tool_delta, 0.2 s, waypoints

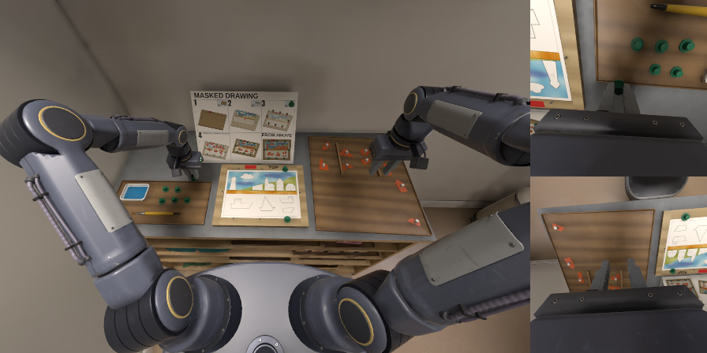R 328 498 357, 0 100 0, -100 0 0, 30. L -278 684 465, 0 100 0, -100 0 2, 14. Base. Head 0 56. Camera 770, 0 83 56, 100 0 0

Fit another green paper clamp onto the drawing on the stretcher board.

R499499501500500500500 L455413502499501500486 B500501500 E504499
